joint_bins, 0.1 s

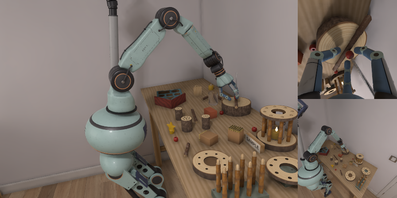R joints -12 33 100 -50 23 79, 587 59 93, 43 -19 -88, 81 -35 47, 40, tips 0 -28 147, 24 14 147, -24 14 147. Torso joints 261. Base. Camera 82 -1090 584, 1 94 -35, 99 -6 -12

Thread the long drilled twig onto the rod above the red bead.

127 122 130 134 131 122 72 128 128 128 128 128 128 128 128 128 128 128 128 128
